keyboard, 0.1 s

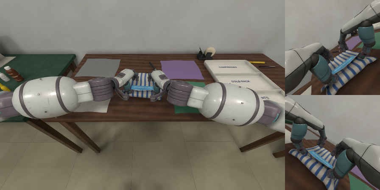R 59 451 469, -18 89 42, -19 -45 87, 60, tips 21 18 153, 30 98 155, 6 98 155. L -56 452 480, 23 89 39, -32 45 -83, 60, tips 21 -18 153, 30 -98 155, 5 -98 154. Base. Head 0 49. Camera 1323, 0 75 66, 100 0 0

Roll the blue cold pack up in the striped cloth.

R> w4 k1 L> w3 k1
